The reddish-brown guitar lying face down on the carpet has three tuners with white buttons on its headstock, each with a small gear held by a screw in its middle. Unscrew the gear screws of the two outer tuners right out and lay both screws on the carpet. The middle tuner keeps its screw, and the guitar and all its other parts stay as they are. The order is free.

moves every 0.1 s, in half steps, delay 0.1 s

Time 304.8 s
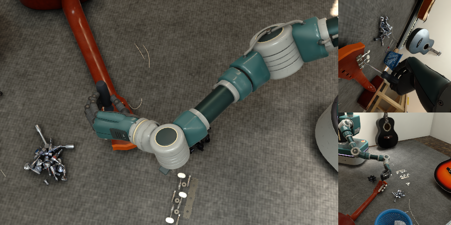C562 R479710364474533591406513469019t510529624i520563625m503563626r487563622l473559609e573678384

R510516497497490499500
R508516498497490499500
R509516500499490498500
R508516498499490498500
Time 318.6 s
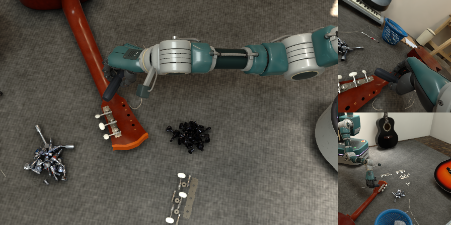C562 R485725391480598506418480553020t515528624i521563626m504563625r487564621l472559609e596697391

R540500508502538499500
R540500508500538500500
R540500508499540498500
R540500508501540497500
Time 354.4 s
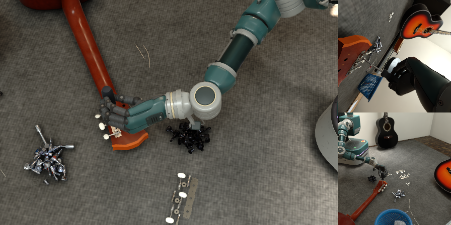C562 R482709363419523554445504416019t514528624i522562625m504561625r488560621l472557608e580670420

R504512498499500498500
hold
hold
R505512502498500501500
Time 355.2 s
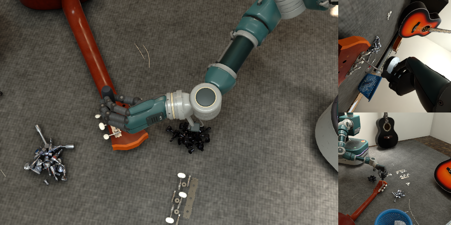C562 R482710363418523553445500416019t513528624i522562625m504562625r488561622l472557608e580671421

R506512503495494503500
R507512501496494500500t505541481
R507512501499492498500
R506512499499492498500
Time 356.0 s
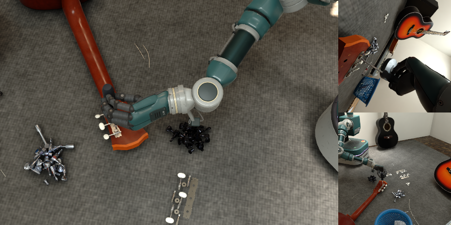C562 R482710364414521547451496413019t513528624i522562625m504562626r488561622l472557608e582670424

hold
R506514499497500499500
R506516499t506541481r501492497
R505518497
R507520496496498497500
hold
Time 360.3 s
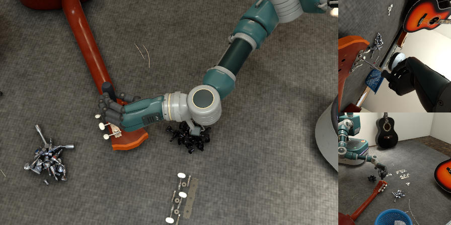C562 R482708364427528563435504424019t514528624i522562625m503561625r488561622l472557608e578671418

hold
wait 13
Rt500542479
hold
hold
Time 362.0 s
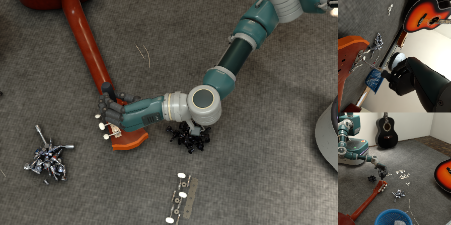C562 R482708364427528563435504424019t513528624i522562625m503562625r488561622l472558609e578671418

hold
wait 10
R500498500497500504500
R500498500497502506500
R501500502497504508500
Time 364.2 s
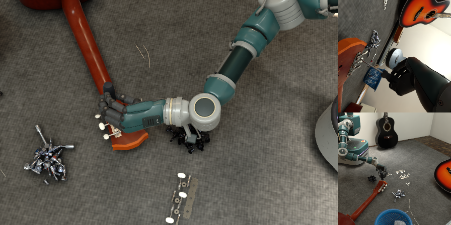C562 R482709364428524565432493427019t513528624i522562625m503562625r488562622l472558609e580675415

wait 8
R503500501
hold
R503500501
hold
R503500501
R502502499
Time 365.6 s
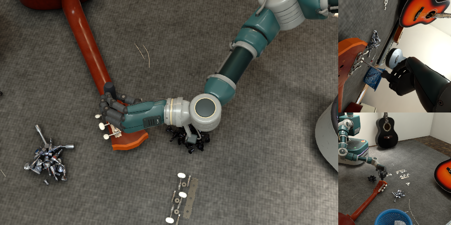C562 R482709364428524565432493427019t513528624i522562625m503562625r488562622l472558609e580675415

R502506499
R501506497498500501500
R502510499496500502500
R504512498
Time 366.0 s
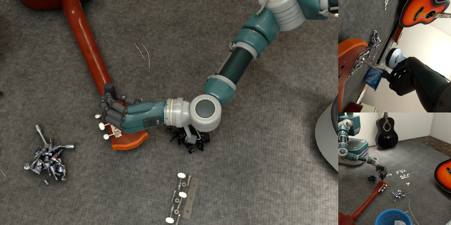C562 R482710364428524565432492427019t512528624i522562625m503562625r487562622l472558609e580675415

R503514496498500501500
R504516495t503541480l501497500
R505516497
R505516497499500498500
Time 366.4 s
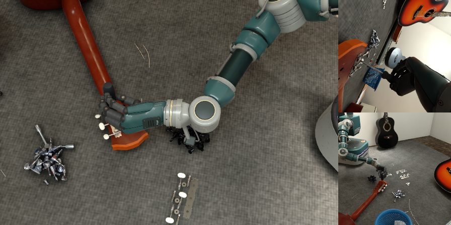C562 R482710364428523565432490427019t510528624i521561625m503562625r487562622l471559609e580676414

hold
hold
R508516498499500498500
hold
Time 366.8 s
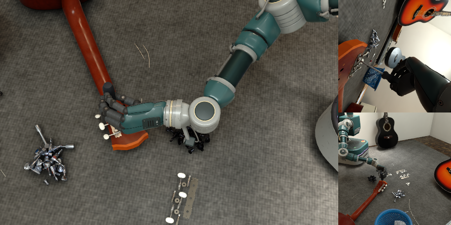C562 R482710364428523565432489428019t510528624i521561625m503562625r487562622l471559610e580676414

R508518498498500501500t506542480m502487494
R508520498
R510520497498498501500
R510522497496496500500
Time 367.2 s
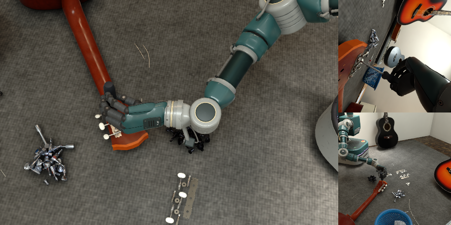C562 R482711364427522565432487428019t509528624i521561625m504562625r487562622l471559610e581677414

R510522497497492499500t511543479i498479491l502498499
R508520498499492498500
R508518498499492498500
R507516496499490498500
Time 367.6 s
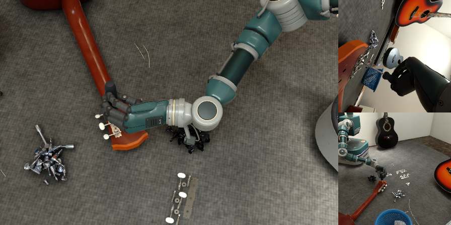C562 R482711365424522562435485425019t507528624i516561625m504562625r487562622l471559609e582676416

R505516497499490498500
R505516497499490498500
hold
Rl500498500
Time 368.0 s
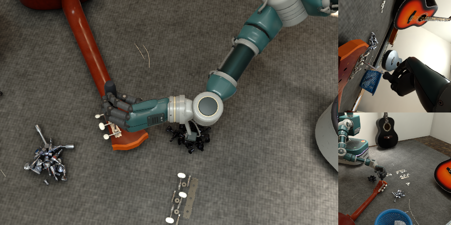C562 R482712365421522557439485422019t507528623i516561625m504562625r487562622l471559609e582675418

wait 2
Ri504478491l499499500
R505516493
R505518493501496497500
R507520492501494497500i497482492l499500500
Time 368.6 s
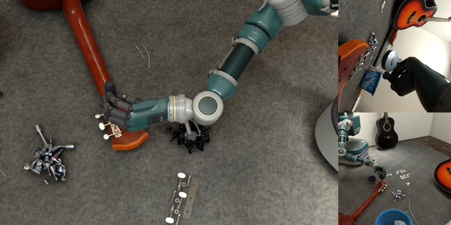C562 R482711365421521557439485422017t507528624i524559625m504562626r487563622l471559610e582675418

R508522494502492495500
R508522494502490495500i496481491l502499499
R506522494501488497500
R507520496499488498500
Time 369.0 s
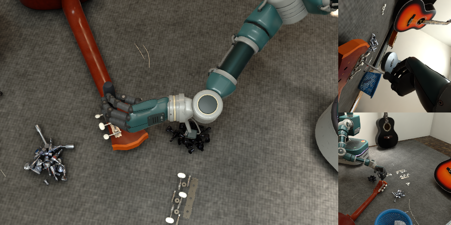C562 R482712364418521554443487419018t506529623i522560625m504562626r487563622l471560610e582674420

R510520497499488498500t514542480l501497499
R510520497498490496500
R509520495498492496500
hold
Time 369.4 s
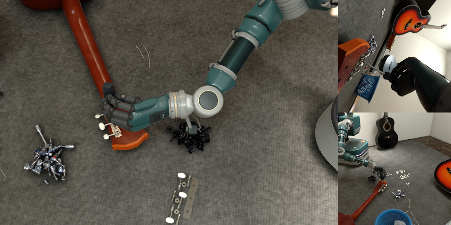C562 R482712364415520549448486416018t506529623i522560625m504562626r487563622l472559609e582672422

hold
R509520495501498497500
R508522494
R508522494499496498500
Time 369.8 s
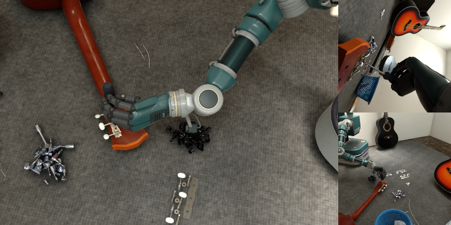C562 R482712364414519548449486415018t506529623i522560625m504562626r487563622l472559609e582672422

R511524494499494498500
R511524494502492499500
R511526494502490499500
R512526496499488498500
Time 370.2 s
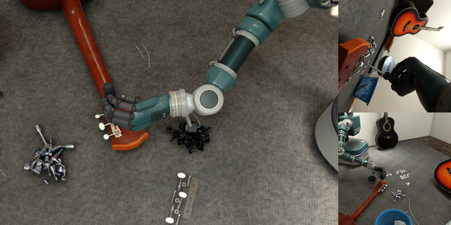C562 R482712364413518546452485414018t505529623i522560625m504562626r487563622l472559609e583672423

R512526498498488496500
R510524497499486498500
R510524497499486498500
R510524497499484498500
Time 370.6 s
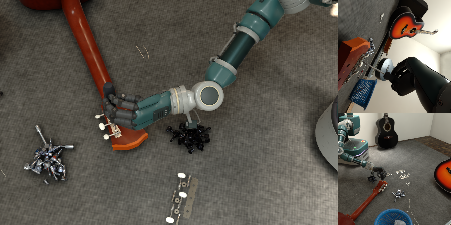C562 R482712364409516539459484410018t505529623i522560625m504562626r487563622l472559609e583670425

R510524497499486498500
R510524497500490496500
hold
hold
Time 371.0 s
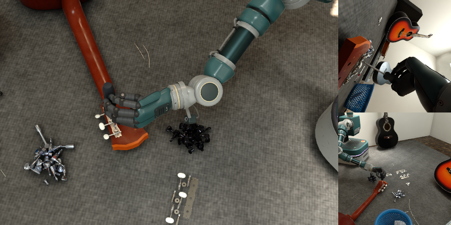C562 R482712364407516533464483408018t505529623i522560625m504562626r487563623l472559609e583669427

R511524494501496497500
R512526496499494498500
R512526496499490498500
R512526496499488498500
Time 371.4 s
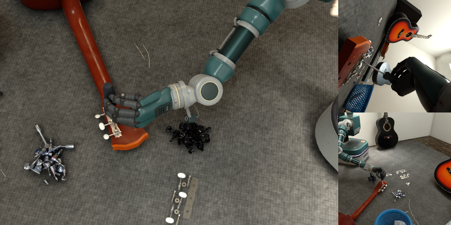C562 R482712364406515532466482408018t505529623i522560625m504562626r487563623l472559609e584669427

R512528496500488500500
R512528498500488500500
R512528498499486498500
R512526498501486497500
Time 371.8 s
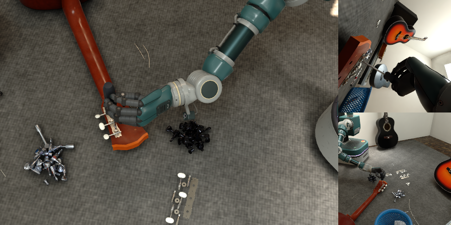C562 R483712364404512525473481406018t505529623i522560625m504563626r487564623l472559609e584668428

R512526496500488496500
R510526497500490496500
hold
R512526496503492496500
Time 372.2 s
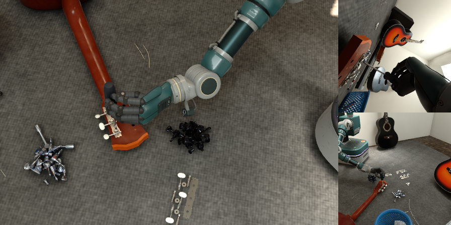C562 R483712365403511519479480404018t505529623i522560625m504563626r487564623l472559609e584667429

hold
R512526496502492495500
hold
hold
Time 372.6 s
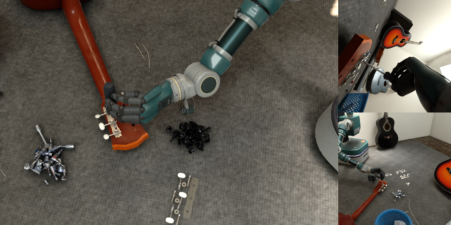C562 R483712365402511517481480404018t505529623i522560625m504563626r487564623l472559609e584666430

hold
R512528496500496496500
R512528496499492498500
R512528498499490498500
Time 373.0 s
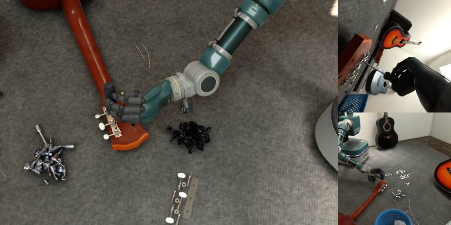C562 R483712365402510515483479404018t505529623i522560625m504563626r487564623l472559609e584666430

R512526501499488498500
R512526501499486498500
R511526499499484498500
R511526499501484497500
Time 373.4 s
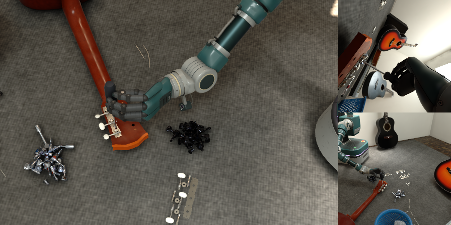C562 R483712365401508507491477403018t505529623i522560625m504563626r487564623l472559609e583665430

R511526499501484497500
R509526500501484497500
R509526500501484497500
R509526500501486497500
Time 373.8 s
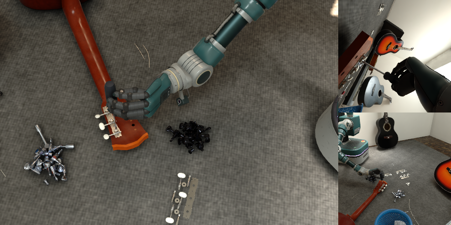C562 R483713365400506497501477403018t505529623i522560625m504562626r487563623l472559609e582663431

R509526500503486496500
R509526500503486496500
R509526500501484497500
R509526500501484497500
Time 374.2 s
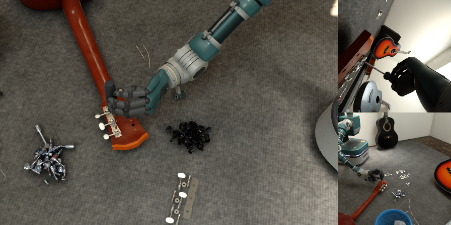C562 R483713366401505488511476403018t505529623i522560625m504562626r487563623l472558609e581662430

R509526500503486496500
R510526497503492496500
R510526497503496496500
hold
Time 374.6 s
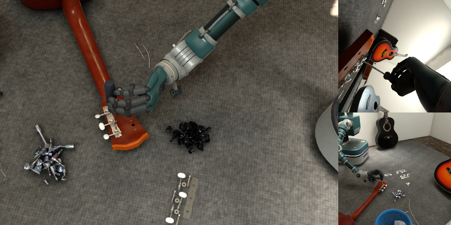C562 R483713366402504482516476404018t505529623i522560625m504562626r487563623l472558609e580661429

hold
R510520497
R508512498
R506504499
R506496499
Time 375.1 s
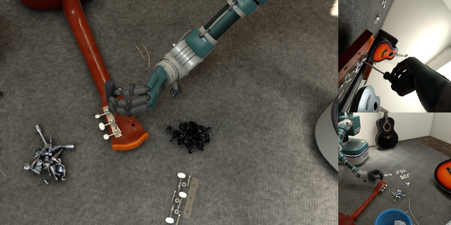C562 R483712366402505482517477404018t506529623i522560625m504562626r487563622l472558609e580660430

R505488502
R504482503
R499480503
R498484501t508542480i498478491m500487495r500496499
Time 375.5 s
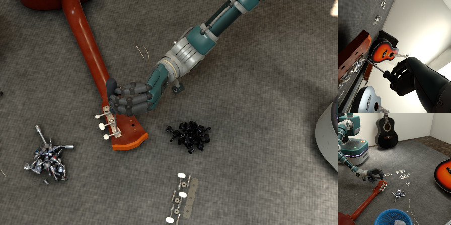C562 R484710366402506481517477404019t510528624i522562625m505562625r488561622l473557608e580658432

R496488502502504499500
R496488505501510497500
R495490507502518495500t507542480i495479491r501494498
R493492508505524493500
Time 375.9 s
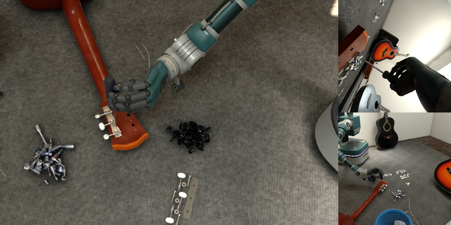C562 R483708367401508486512477403018t510528624i526560625m505562626r487562622l473557608e581656434

R491494509507530492500
R489496510507536492500t507542480l501499500
R489500510508538489500
R489500510508538489500
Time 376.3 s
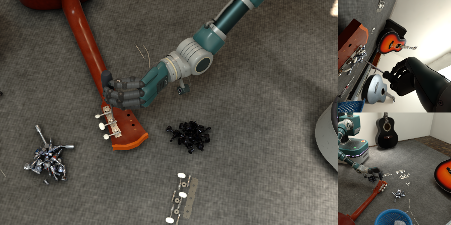C562 R481707370401514509488482402018t509528624i524561625m504562626r488562622l473557609e583658435

R489500510506538490500
R488502511506538490500
R489504510506538490500t506542480l502499500
R489506510505540493500
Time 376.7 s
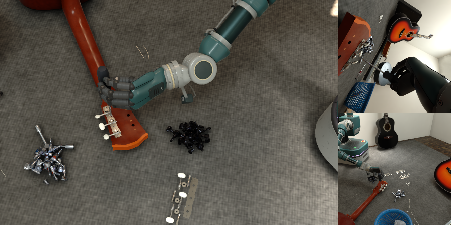C562 R478708373409521536461488409018t509528624i524561625m504562626r488562622l473557609e582662431

R489508510503540494500
R490506512503540494500
R490504512503538494500
R491506509503538494500e483524450
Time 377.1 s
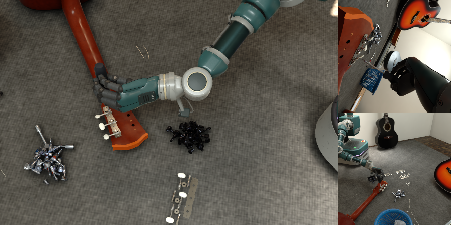C562 R476710377424524560437493423018t508528624i524561625m504562626r488562622l474557609e580669422

R493506508502532495500
R494504506503526496500
R494502506503520496500t505542480i496478490
R496500502502514499500
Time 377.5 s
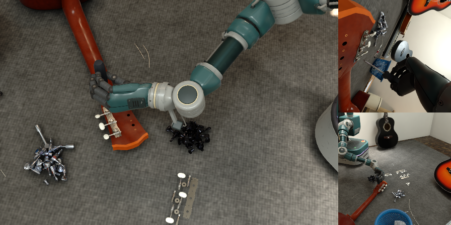C562 R475712379440525576421497439018t508528624i524561625m504562626r488562622l474557609e577672414

R499498503
hold
hold
hold
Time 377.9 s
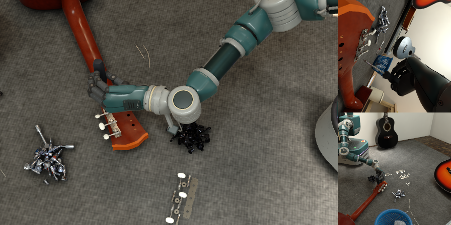C562 R475712380443525578419497442018t507529623i523561625m504562626r488562622l474557609e577673413

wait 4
R500498500503500501500
R500500500504500503500
R502502499505500504500t505541480
R502504499
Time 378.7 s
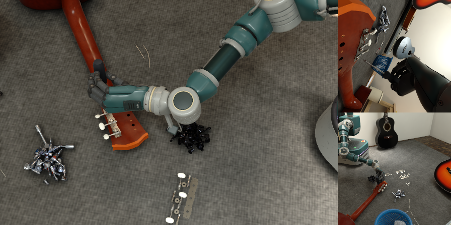C562 R475712380443523579419497442018t507529623i523561625m504562626r488562622l474557609e577673412

R502504499502502504500
R500504500502502504500
R500504500504500503500
R500502500
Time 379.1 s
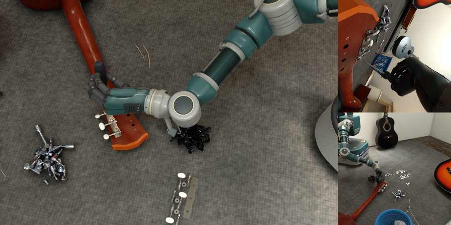C562 R475714380443520580418497443018t507529623i523561625m504562626r488563622l474558609e577674411

R502500499
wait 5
Rt505541481l500498499
hold
hold
R500498500499500503500
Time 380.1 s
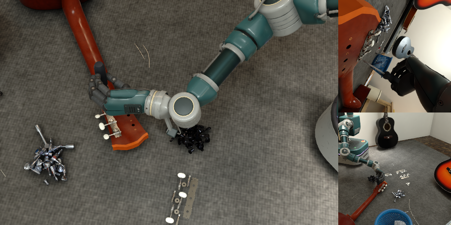C562 R475714380443520580418497442018t506528623i522560625m504562626r488563622l473558609e577675411

hold
R501498502497502504500
R503498501498502505500
hold
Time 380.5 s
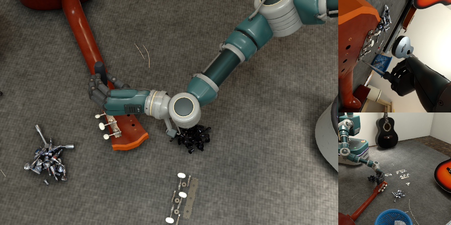C562 R475714380443520580418494443018t506528623i522560625m504562626r488563622l473558609e577675410

R502498499500500504500
R500496500
hold
hold
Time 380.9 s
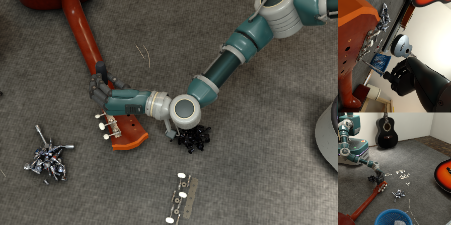C562 R475714380443518580418492443018t506528623i522560625m504562626r488563622l473558609e577675410

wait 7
R500500500
R502502499
R501504497498500501500
R502506499
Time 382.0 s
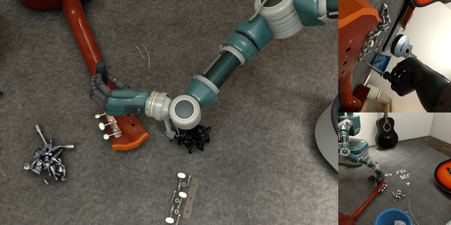C562 R475715379443519580418492443018t506528623i522560625m504562626r488563622l473558609e578676409

R502506499499500503500
R502508499499500503500
R501512497
R503514496498500501500
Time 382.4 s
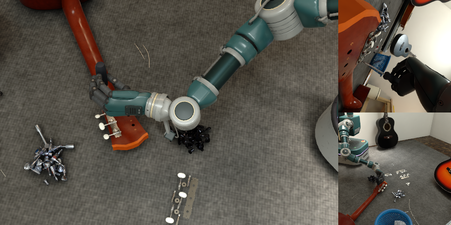C562 R475715380443518580418490444018t505528623i522560625m504562626r488563623l473558609e578676409

R504516495498500501500i498480491m501486494
hold
hold
R507516496
R507516496499500498500
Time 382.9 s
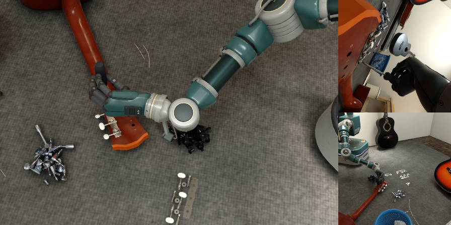C562 R475715380443517580418488444017t503528623i522559624m504562626r488563623l472559609e578677408

R507518496499498498500
R508518494499496498500
R509520495500492500500t510541481i498481492m501487494
R509520495500490500500
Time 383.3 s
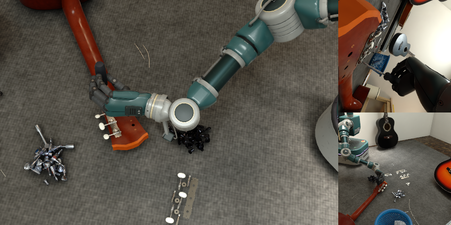C562 R475715380441517579419487442017t503529623i522559624m504562626r488564623l472559609e578677409

R510520497499488498500t516542481m500487494r500491497l501498500
R510518497499486498500
R508518498499484498500
R508518498497484499500
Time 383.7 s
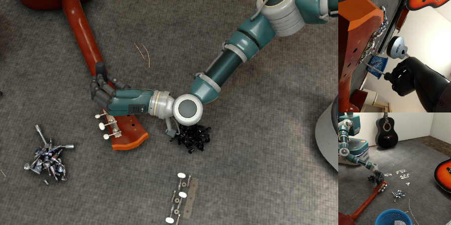C562 R475716380434516574425486436017t503529623i521559625m503562626r487564623l472559609e579676413

R508518498497486499500
R510518497498486501500
R510518497500484500500
R508518498499484498500
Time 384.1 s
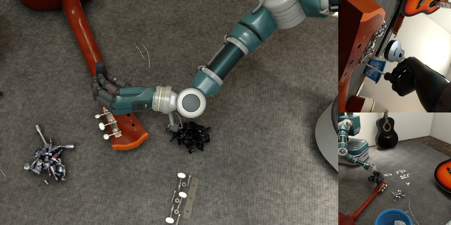C562 R475716380427515567432484429017t503529623i521560625m503562626r487564623l472559609e580674417

R508518498497484499500
R508518498497484499500
R508518498499484498500
R507518496499486498500
